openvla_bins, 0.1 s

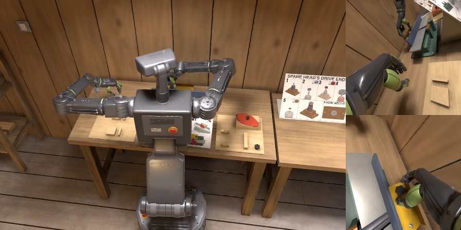R -7 -197 2073, 7 72 69, -52 -56 64, 47, tips 15 16 124, 24 78 125, 6 78 125, -10 40 66, -21 39 60. L -367 -145 2014, 27 58 77, -85 51 -9, 24, tips 15 -27 124, 21 -66 126, 5 -66 125, -13 -67 121, -27 -68 110. Base. Camera 1501, -3 -70 -72

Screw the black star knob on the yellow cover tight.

128 128 128 127 109 109 124 128 128 128 128 128 128 128 128 128 128 128 128 128 128 128 128 128 128 128 128 128 65 128 128 128 128 128 128 128 128 128 128 128 128 128 128 128 128 128 128
